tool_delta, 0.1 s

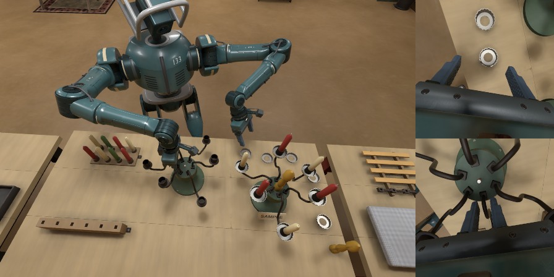R -122 677 342, -2 100 0, -6 0 -100, 22. L 190 727 504, 36 91 -21, -52 1 -85, 85. Base. Camera 846, 1 83 56, 100 -1 0

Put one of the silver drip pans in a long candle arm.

R483505476500506516500 L495510548499501501500 B500500500
